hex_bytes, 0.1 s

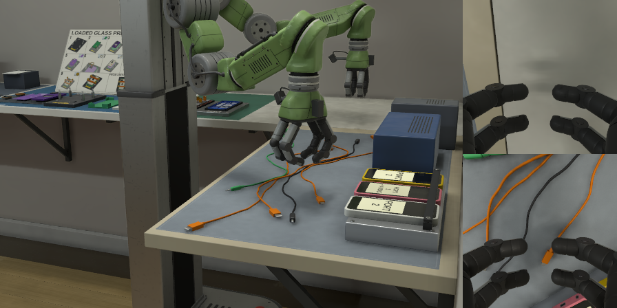R 137 328 1124, 0 100 0, 85 0 53, 22, tips 18 -19 131, 18 19 131, -18 19 131, -18 -19 131. L 388 317 1814, 0 100 0, 37 0 93, 22, tips 18 19 131, 18 -19 131, -18 -19 131, -18 19 131. Base. Camera 1251, 0 26 96, 100 2 0

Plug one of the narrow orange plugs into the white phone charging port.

7C884887B7F67EE95CD1D8008008008008008008008008008008008008517DD820800800800D29800800800800800800800800800800800800800800800
